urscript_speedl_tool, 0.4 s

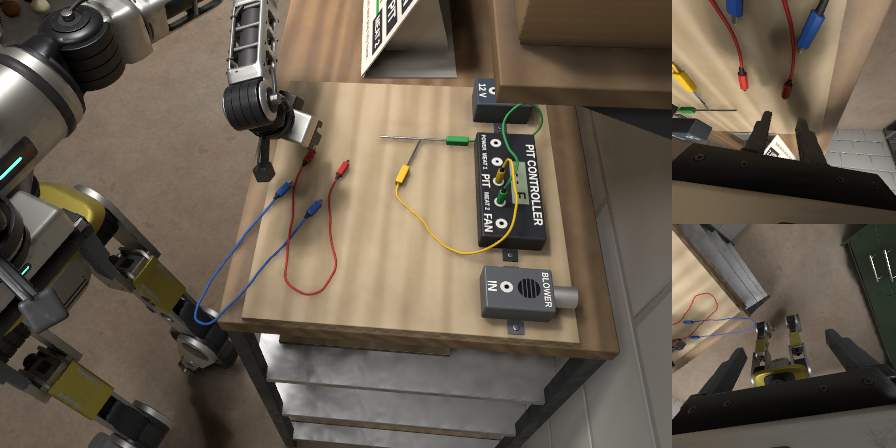R -274 474 217, 0 100 0, -45 0 -89, 110. L -87 726 668, 26 83 49, -88 0 47, 34. Base. Camera 1667, -4 83 55, 100 4 0

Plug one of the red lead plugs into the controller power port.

speedl(in_tool([0.000, 0.000, 0.000, 0.00, 0.00, 0.00]), a=5) # right
rq_move(0) # right
speedl(in_tool([0.027, -0.002, 0.033, -0.01, 0.00, -0.01]), a=5) # left
rq_move(194) # left
set_base([0.000, 0.000, 0.000])
